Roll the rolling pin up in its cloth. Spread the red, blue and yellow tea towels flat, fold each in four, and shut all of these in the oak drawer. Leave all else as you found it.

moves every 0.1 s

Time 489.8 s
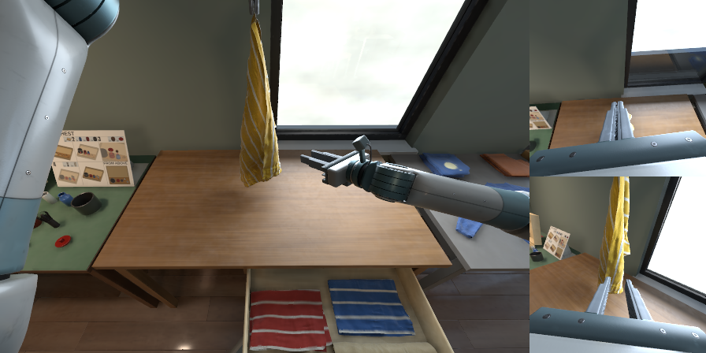C545 R533602376451537579585500552034e644579289 L492515425500579562600495506002e438498328 E500545

hold
hold
hold
hold
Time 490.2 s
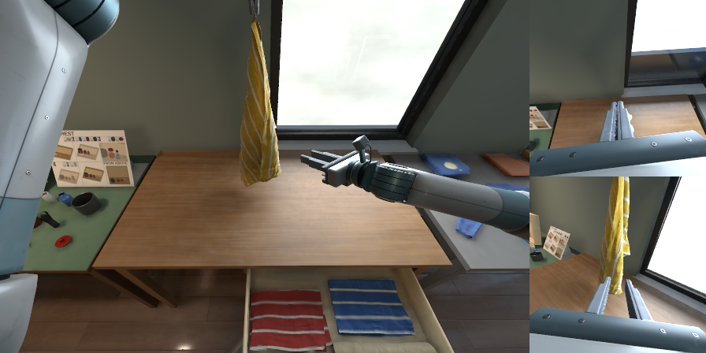C545 R533602376451537579585500552034e644579289 L492515425500579562600495506002e438498328 E500545

hold
hold
hold
hold
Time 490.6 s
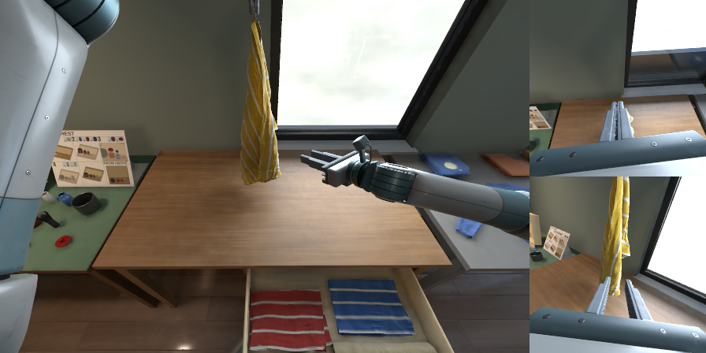C545 R533602376451537579585500552034e644579289 L492515425500579562600495506002e438498328 E500545

hold
hold
hold
hold
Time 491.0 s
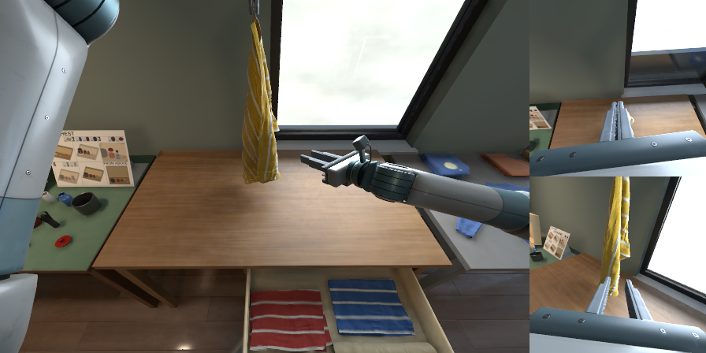C545 R533602376451537579585500552034e644579289 L492515425500579562600495506002e438498328 E500545

hold
hold
hold
hold
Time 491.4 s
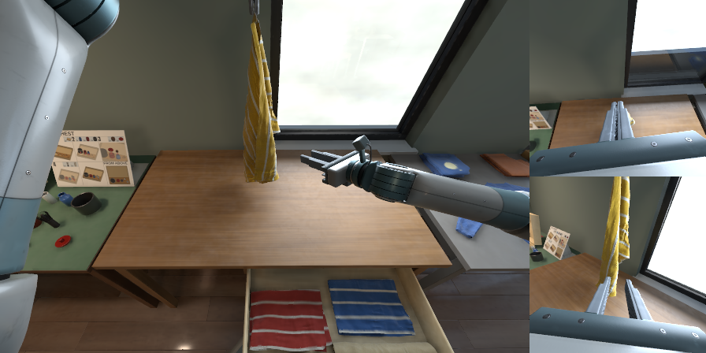C545 R533602376451537579585500552034e644579289 L492515425500579562600495506002e438498328 E500545

hold
hold
hold
hold
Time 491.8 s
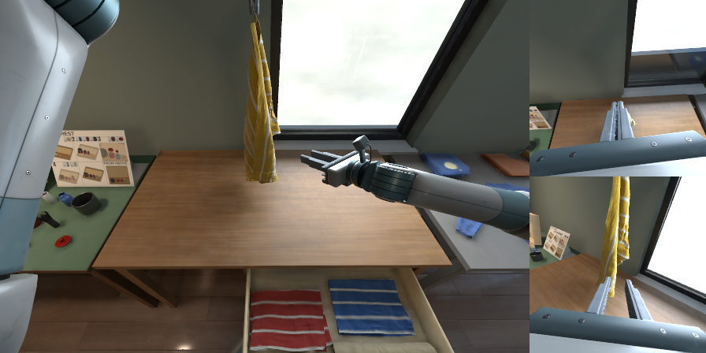C545 R533602376451537579585500552034e644579289 L492515425500579562600495506002e438498328 E500545

hold
hold
hold
R499498499500500500514
R499499499 L498499498500500499500
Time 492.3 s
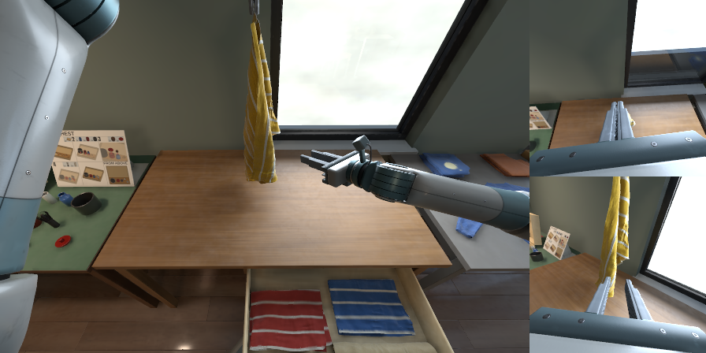C545 R533602376451537579585500552038e644579289 L492515425500579562600495506002e438498328 E500545

R499500499 L498499498500499499500
R499502500 L498499498500498498500
R499503500501500500500 L498499498500496497500
R500504500 L498499498500495496500
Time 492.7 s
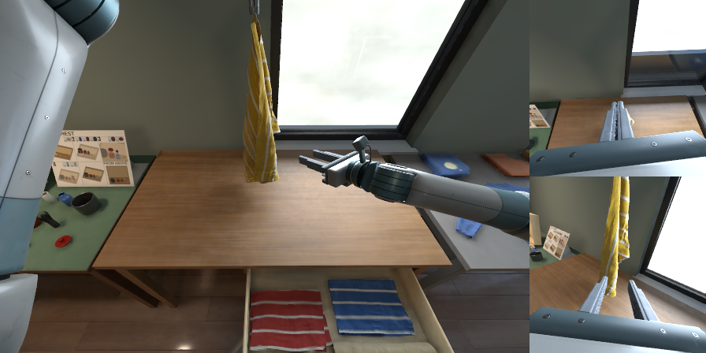C545 R534603376451537579585500552048e644580289 L492515425500579562599493508002e438499328 E500545

R500504500 L498499498500495496500
R500505500 L498499498500494495500
R500506501501500500500 L498499498500493494500
R501507501 L498499498500491493500
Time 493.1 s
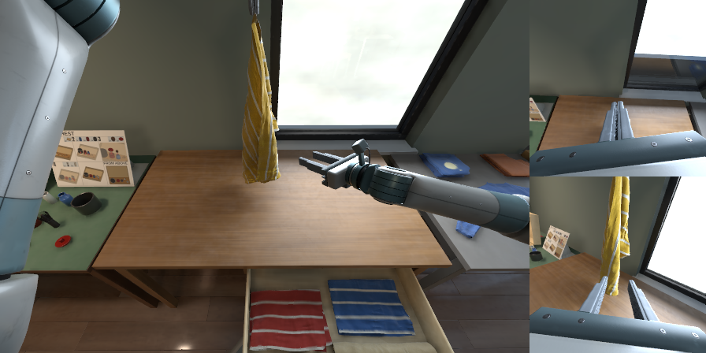C545 R534605377451537579585500552048e644581288 L492515425501579561598487516002e438499328 E500545

R501508502 L497499498500490492500
R501510502501500500500 L498499498500490492500
R501510502 L497499499501489491500
R501511502 L497499499501488491500
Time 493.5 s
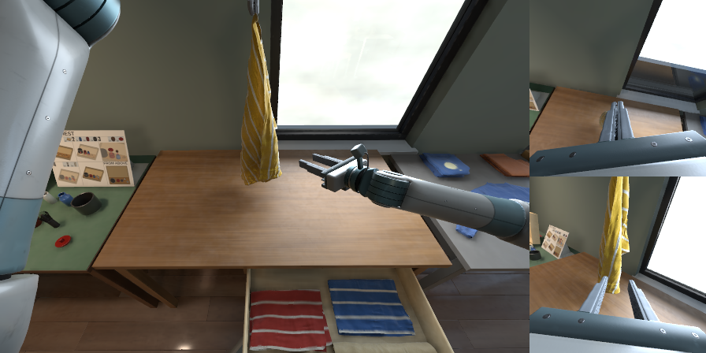C545 R535608378451536580585500552048e644584287 L492515425501579561594478527002e438499328 E500545

R502512502501500501500 L497498499500487490500
R502512503 L497498498500487490500
R502512503502500501500 L498499498500487489500
R502511503 L498499498500487489500
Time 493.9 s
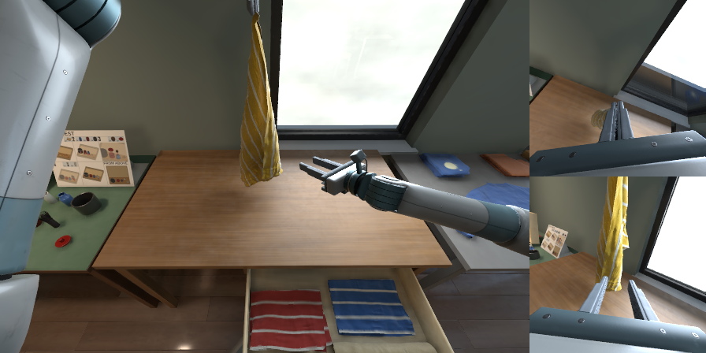C545 R536613379451534580585500552048e644587285 L491515425501579562585467541002e437500328 E500545

R501512503 L497499498500486489500e503500500
R501511504501500500500 L497499498500486490500
R501511503 L497499498500487490500
R502512503501501500500 L497499498500487490500
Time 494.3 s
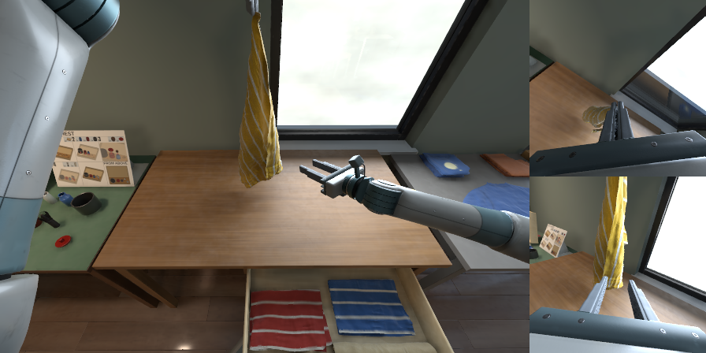C545 R537617381451533580585500552048e643590284 L491515425500579561572457554002e437499328 E500545

R502512503502501501500 L497499498500487489500
R501512504e497508499 L497499498500486489500
R502512504e498506499 L497499498500486489500
R502511504501500500500 L498499498500487490500
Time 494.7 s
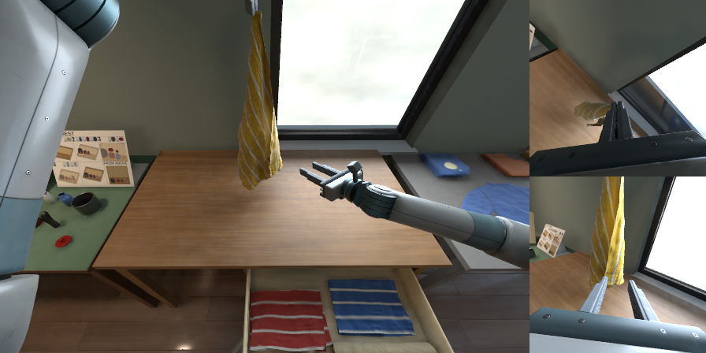C545 R537622383451531581586500552048e642593283 L491515425501579561556449565002e437500329 E500545

R502512503501500500500 L498499498500487490500
R502512504501500501500 L498499497501487490500
R501510503 L497499497501487490500
R501507502 L497499498500491493500
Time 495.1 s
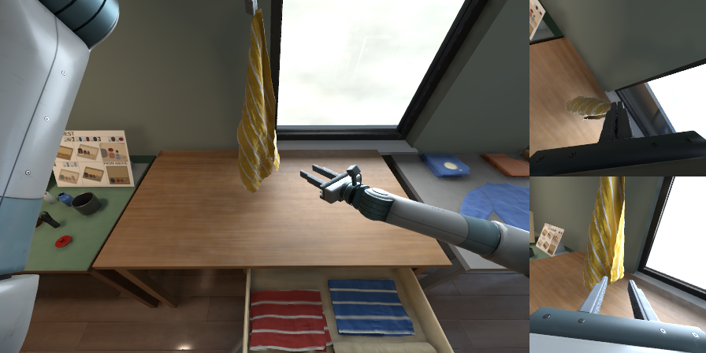C545 R539626384451530582586500552048e641596282 L490515425500579562539443572002e436500329 E500545

R499502500501500500500
hold
hold
hold
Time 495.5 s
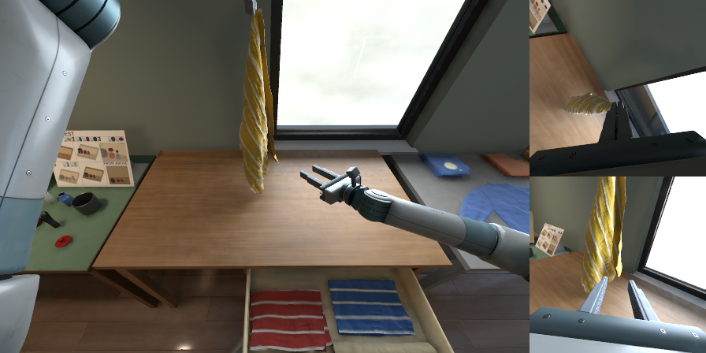C545 R539627385451530582585499552048e641597281 L490515425500579561534442574002e437500329 E500545

R499499499
R499501500 L498499498501498498500
R500505501 L498499498501494495500
R500508503501500500500 L497499498500490492500
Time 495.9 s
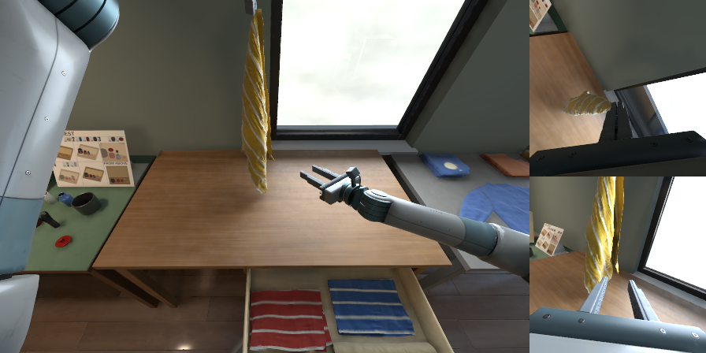C545 R539628385451530582585499552048e641597281 L490515425501579562531441575002e436500329 E500545

R501510504501500501500 L497499498500488490500
R501510504 L498499498500487489500
R501510504501500501500 L498499498500487489500
R500511504 L498499498500487490500
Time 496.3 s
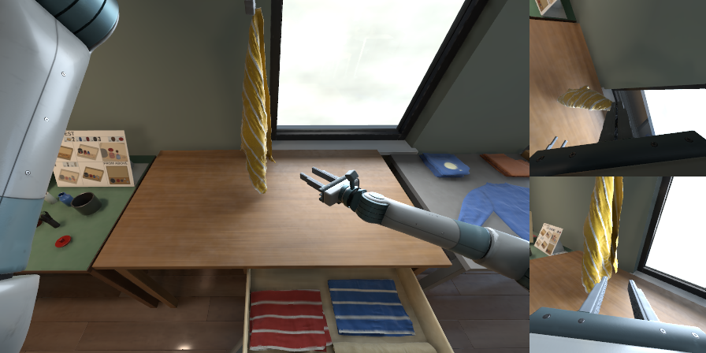C545 R540632387450528582585500552048e640600280 L490515425501579562513439578002e436501329 E500545

R499511505501500500500 L497499498500486490500e504499499
R499511505501500500500 L498499498500486490500
R498510504 L497498498500487489500
R498510504501500500500 L497499498500487489500
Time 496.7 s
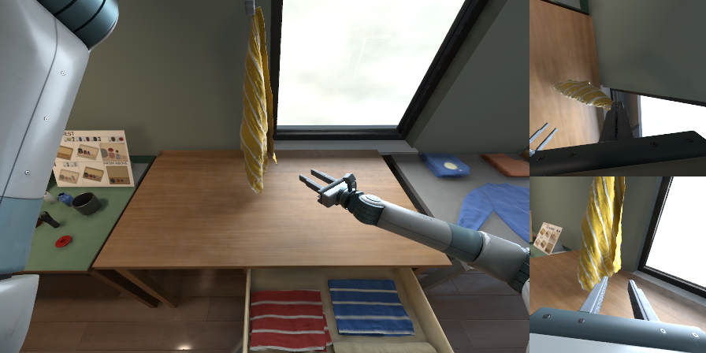C545 R539636389450527582585500552048e638604280 L490515425500579561492439579002e436500329 E500545

R498510504501500501500 L497499498500487489500
R497510505 L497499498500487490500
R498510505 L498499498500486490500
R498509505501500500500 L498499498500487490500
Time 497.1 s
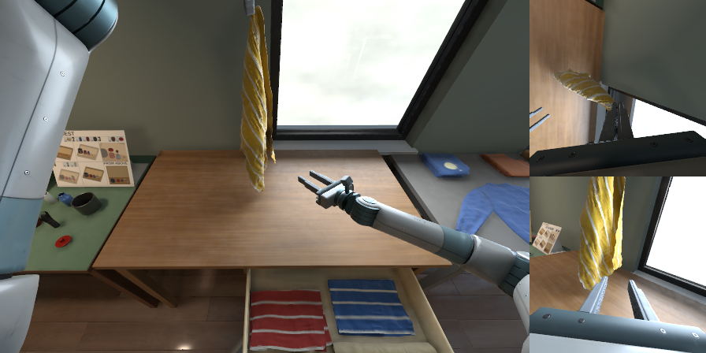C545 R539640391450526582585500552048e636607280 L489515425501579561472441576002e436501329 E500545

R497510504 L498499497501487490500
R496509504501500500500 L497499497501488490500
R496508504 L497499498500489491500
R497506504 L497499498500490492500
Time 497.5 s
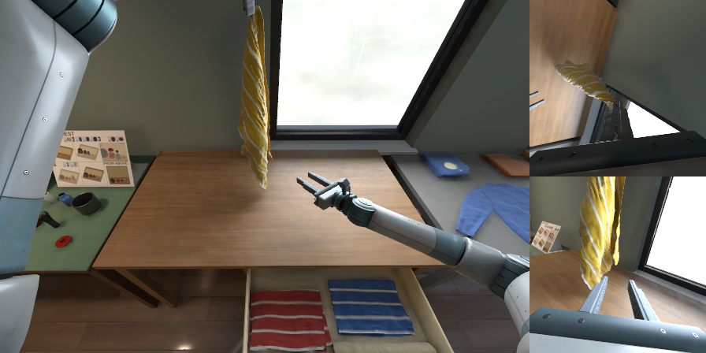C545 R538643393449525582585500552048e633611280 L489515425501579562455445570002e435502329 E500545

R498506504501501500500 L498499498500491493500
R498505503 L498499498500492493500
R497505502 L498498498500492494500
R497503502 L497498498500493495500
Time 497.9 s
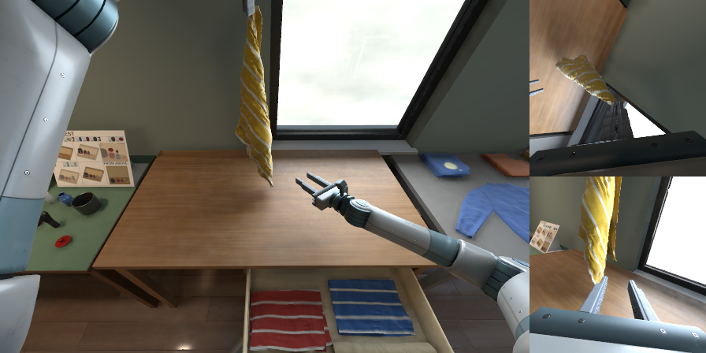C545 R538646394450525583586499552048e631613279 L489515425501579561443450565002e435502330 E500545

R497503501 L498499498500495496500
R498502501 L498499498500496497500
R498501500 L498499498500497497500
R498500500
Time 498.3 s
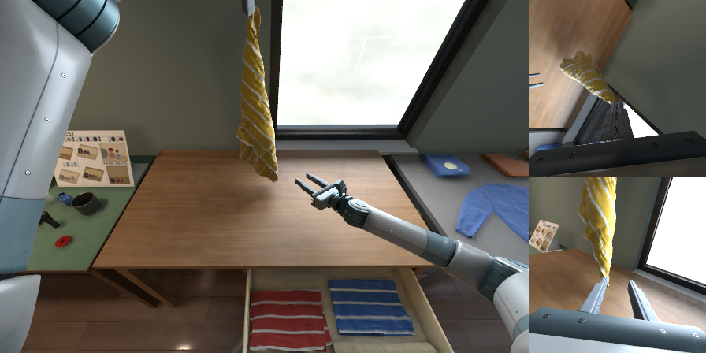C545 R537647395450525583586499552048e630614280 L488515425501579561438452562002e435502330 E500545

hold
L499499498501499499500
R499499499
hold
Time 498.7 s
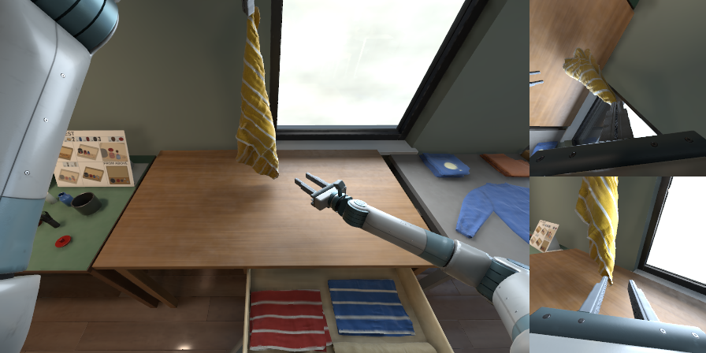C545 R537647395450525583586499552048e630614280 L489515425501579562436453561002e435502330 E500545

L498499498500500500500
hold
hold
hold
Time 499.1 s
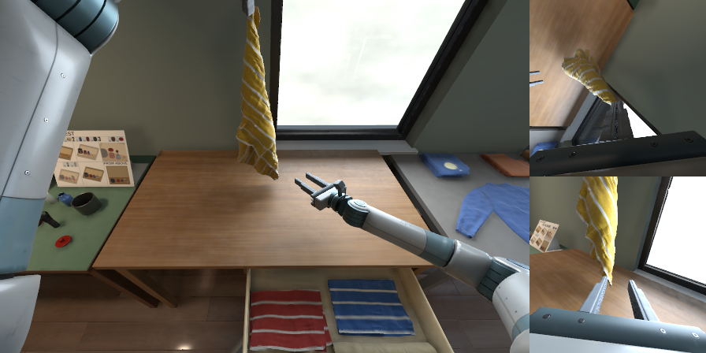C545 R537647395450525583586499552048e630614280 L488515425501579562436453561002e435502330 E500545

hold
hold
hold
hold
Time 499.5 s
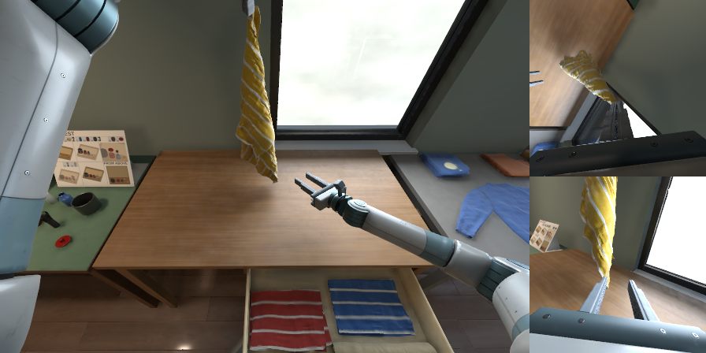C545 R537647395450525583586499552048e630614280 L488515425501579562436453561002e435502330 E500545

hold
hold
hold
hold
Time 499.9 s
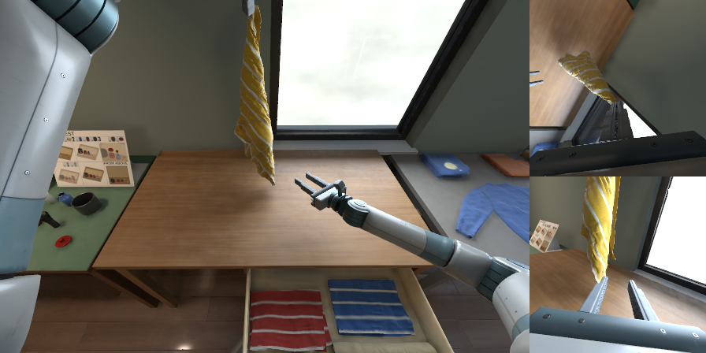C545 R537647395450525583586499552048e630614280 L488515425501579562436453561002e435502330 E500545

hold
hold
hold
hold
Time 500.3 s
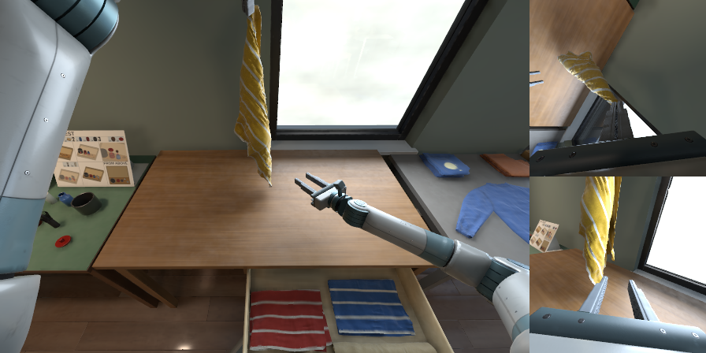C545 R537647395450525583586499552048e630614280 L488515425501579562436453561002e435502330 E500545

hold
hold
hold
hold
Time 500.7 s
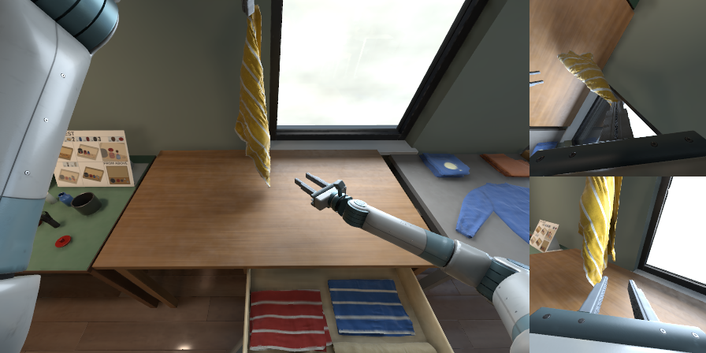C545 R537647395450525583586499552048e630614280 L488515425501579562436453561002e435502330 E500545

hold
hold
hold
hold
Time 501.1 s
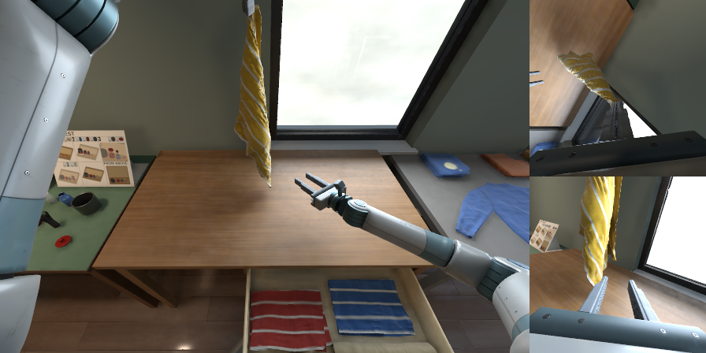C545 R537647395450525583586499552048e630614280 L488515425501579562436453561002e435502330 E500545

hold
hold
hold
hold
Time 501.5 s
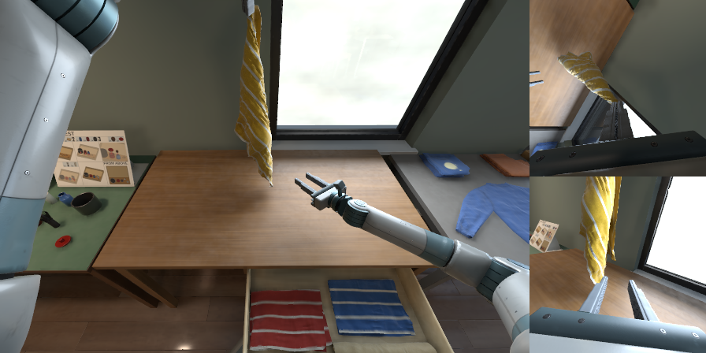C545 R537647395450525583586499552048e630614280 L488515425501579562436453561002e435502330 E500545

hold
hold
hold
hold
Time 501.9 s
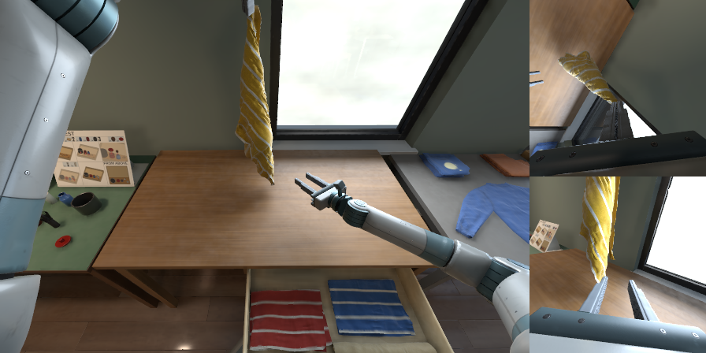C545 R537647395450525583586499552048e630614280 L488515425501579562436453561002e435502330 E500545

hold
hold
hold
hold
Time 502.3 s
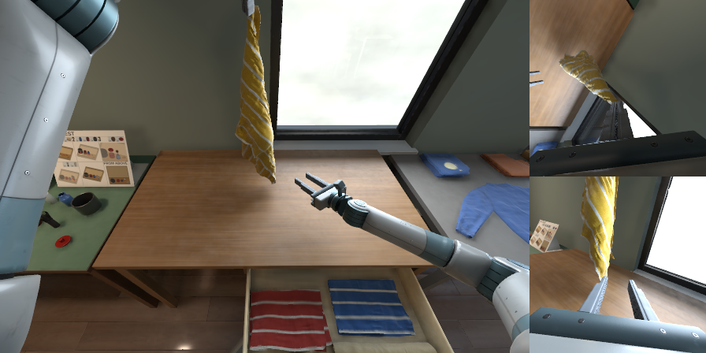C545 R537647395450525583586499552048e630614280 L488515425501579562436453561002e435502330 E500545

hold
hold
hold
hold
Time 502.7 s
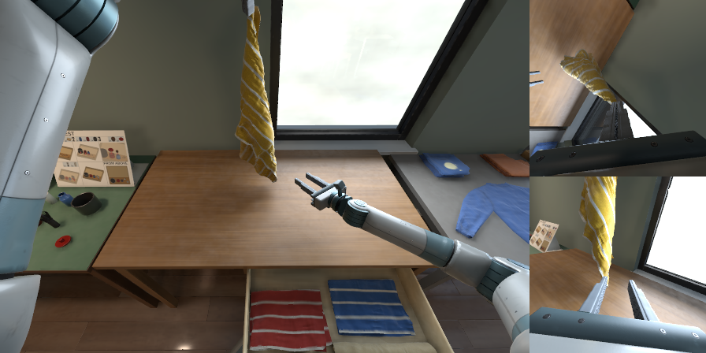C545 R537647395450525583586499552048e630614280 L488515425501579562436453561002e435502330 E500545

hold
hold
hold
hold
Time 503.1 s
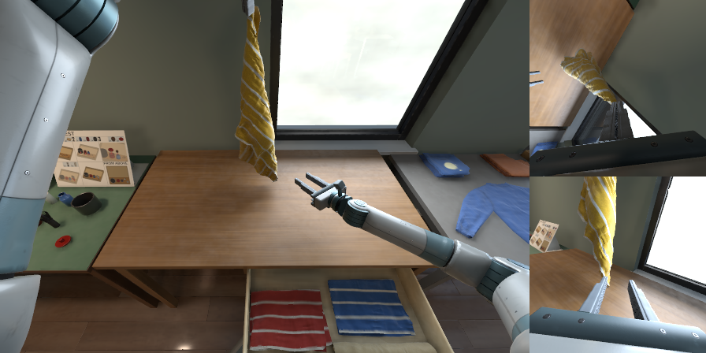C545 R537647395450525583586499552048e630614280 L488515425501579562436453561002e435502330 E500545

hold
hold
hold
hold
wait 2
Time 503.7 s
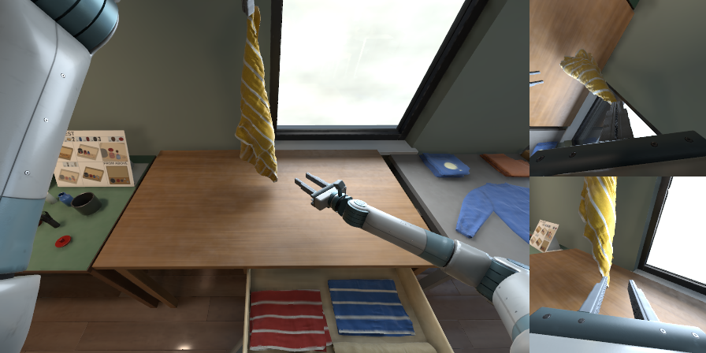C545 R537647395450525583586499552048e630614280 L488515425501579562436453561002e435502330 E500545

hold
hold
hold
hold
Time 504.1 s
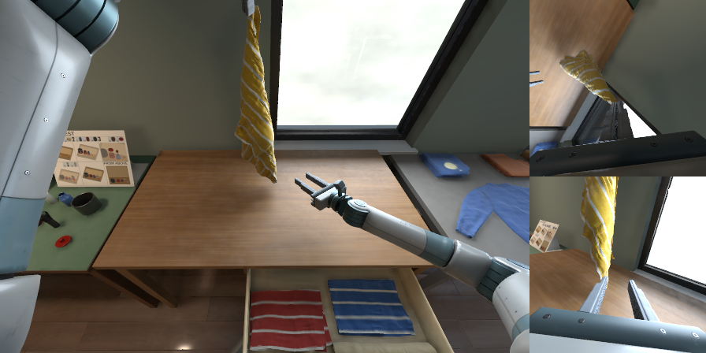C545 R537647395450525583586499552048e630614280 L488515425501579562436453561002e435502330 E500545

hold
hold
hold
hold
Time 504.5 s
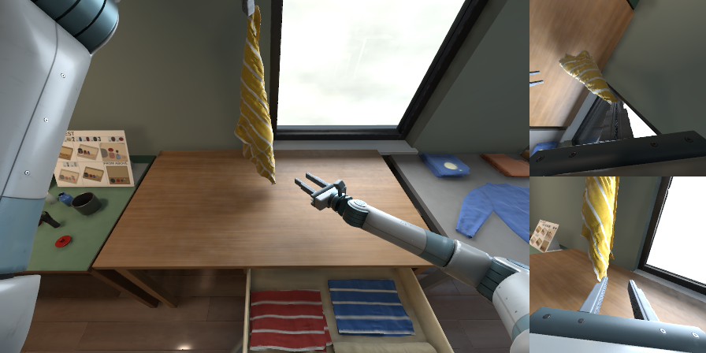C545 R537647395450525583586499552048e630614280 L488515425501579562436453561002e435502330 E500545

hold
hold
hold
hold
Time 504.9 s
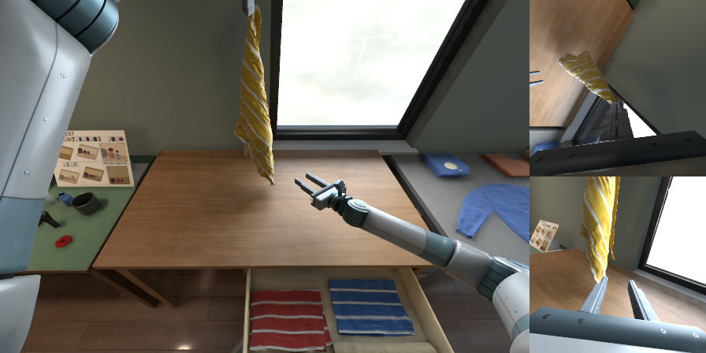C545 R537647395450525583586499552048e630614280 L488515425501579562436453561002e435502330 E500545

hold
hold
hold
hold
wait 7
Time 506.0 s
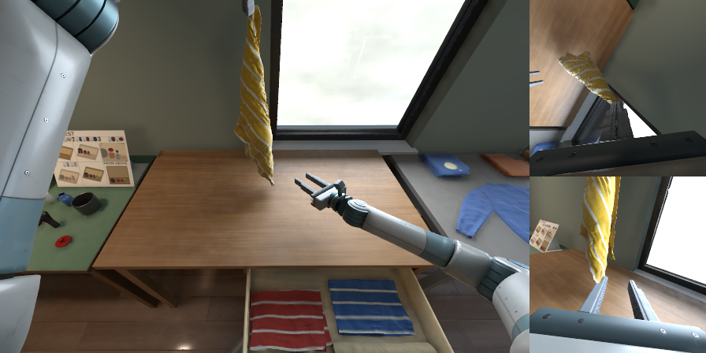C545 R537647395450525583586499552048e630614280 L488515425501579562436453561002e435502330 E500545

hold
hold
hold
hold
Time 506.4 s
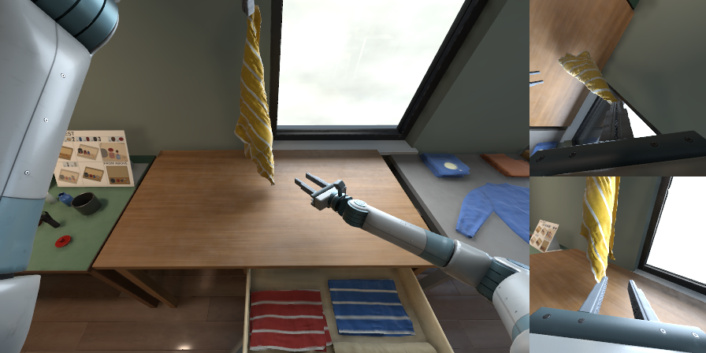C545 R537647395450525583586499552048e630614280 L488515425501579562436453561002e435502330 E500545

hold
hold
hold
hold
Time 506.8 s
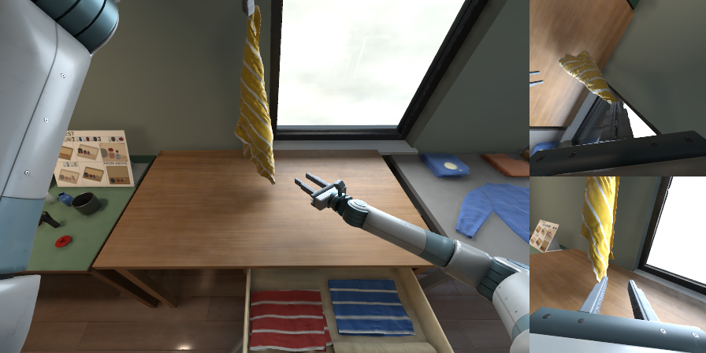C545 R537647395450525583586499552048e630614280 L488515425501579562436453561002e435502330 E500545

hold
hold
hold
hold
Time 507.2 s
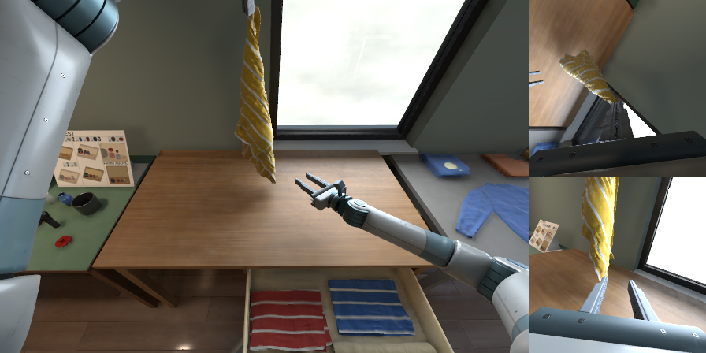C545 R537647395450525583586499552048e630614280 L488515425501579562436453561002e435502330 E500545

hold
hold
hold
hold
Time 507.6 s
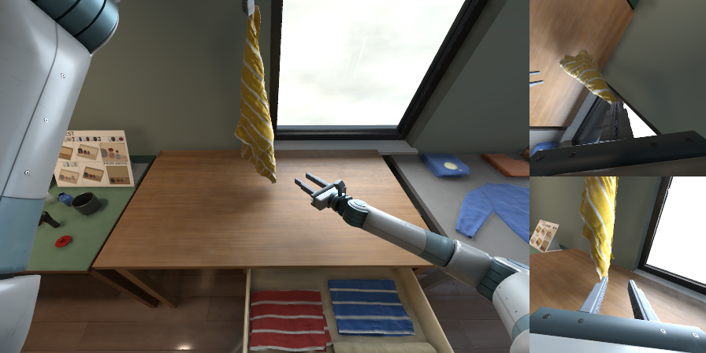C545 R537647395450525583586499552048e630614280 L488515425501579562436453561002e435502330 E500545

hold
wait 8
R499499500501499501500 L499499497
R499500501501498501500
R498500503500497500500 L498499496
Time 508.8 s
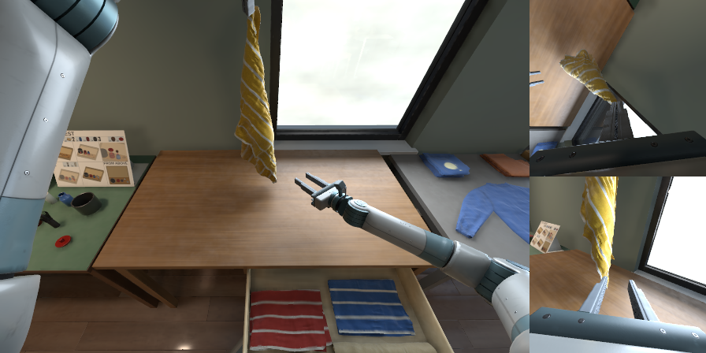C545 R537647396449524583585500553048e630615279 L489515425501579562436453561002e435502330 E500545

R498500505500496500500 L498499495
R497500507500494500500 L498499494
R496501508500493500500 L498499493
R495501509501492500500 L499499492
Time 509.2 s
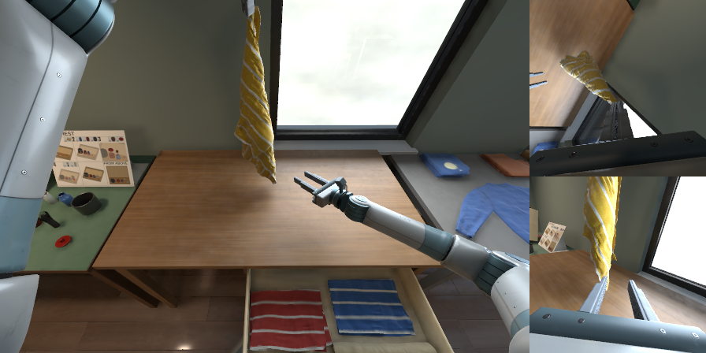C545 R536648398443524579581500559048e630613282 L488515424501579562436453561002e434502330 E500545

R495501510500491500500 L499499491
R494501512500490501500 L499499490
R494501514500489501500 L499499490e497498498
R493502514501488500500 L499499490
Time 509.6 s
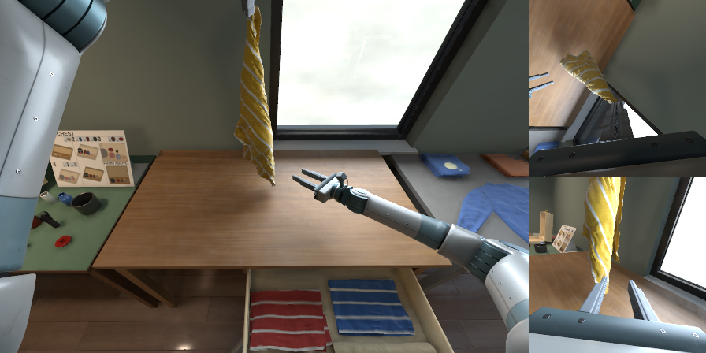C545 R535649403434523571573500568048e628609288 L489515421501579562436453561002e431502329 E500545

R493501515501488500500 L498498489
R492501514501488500500 L498498489
R492501514500488500500 L498499489
R491501514500489500500e478495525 L498500489
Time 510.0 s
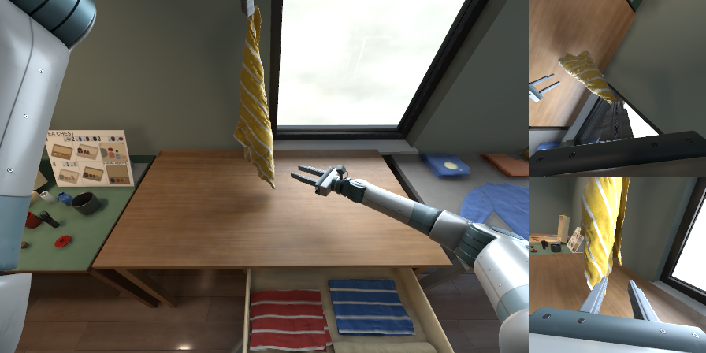C545 R532649408424522561562500578048e624606296 L488515418501579562436453561002e429501329 E500545

R491501514500489500500 L499500489
R491501514500490500500 L499499489
R491501514500490500500 L499499489
R489501513500490500500 L498499490
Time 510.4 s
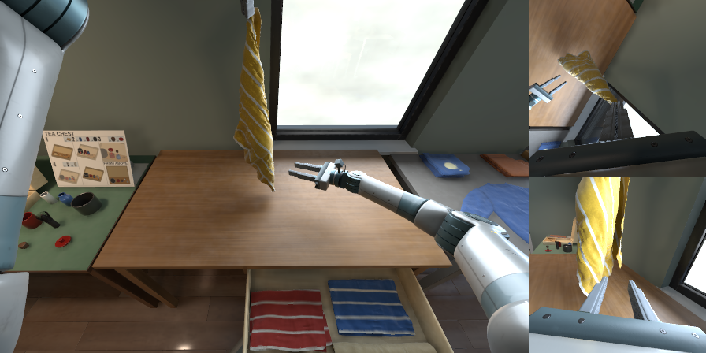C545 R529650414417521551552500585048e617605304 L489516415501579562436453561002e426501328 E500545

R489501513500490500500 L498499490
R489501512500491500500 L498499491
R490500511501492500500 L499499491
R491500509501493500500 L499499492
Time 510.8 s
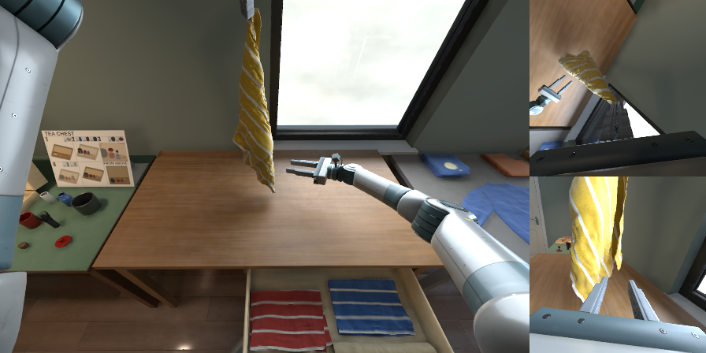C545 R526651418411521541542500591048e606604312 L489516412501579562436453561002e425501328 E500545

R492499507501494500500 L499498492
R493499505500495500500 L499498493
R493498504500495500500 L499499494
R494498503 L498499495
